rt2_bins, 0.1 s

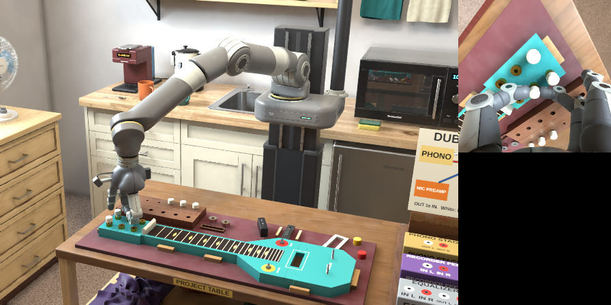R 699 -300 52, -4 -4 -100, -69 -72 5, 12, tips 0 -19 155, 30 98 175, 0 16 157, -30 100 175. Base. Camera 1970 448 809, -88 -31 -35, -34 94 2

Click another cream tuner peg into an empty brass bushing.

0 128 128 127 128 128 128 255 128 128 128 128 128 128 128 128 128 128 128 128 128 128 128
